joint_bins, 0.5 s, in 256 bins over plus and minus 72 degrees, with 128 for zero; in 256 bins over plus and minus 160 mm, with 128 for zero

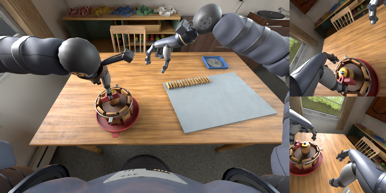R joints 94 42 -79 103 100 -60 19, 508 -41 282, -18 22 -96, 66 75 5, 68, tips 15 5 124, 23 89 126, 6 88 125, -10 40 66, -22 39 59. L joints 106 45 -88 138 75 -104 110, 408 155 247, -4 -1 -100, -93 -36 4, 84, tips 15 5 125, 23 -94 126, 6 -94 126, -10 -40 62, -22 -40 57. Torso joints 617. Base. Camera 124 1 569, 60 1 -80, 2 -100 0

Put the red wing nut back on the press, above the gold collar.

128 128 128 128 128 128 128 181 128 128 128 128 128 128 128 128 128 128 128 128 128 128 128 128 133 128 130 124 128 125 236 128 127 128 128 128 128 128 128 128 128 128 130 128 128 129 128 128 128 128
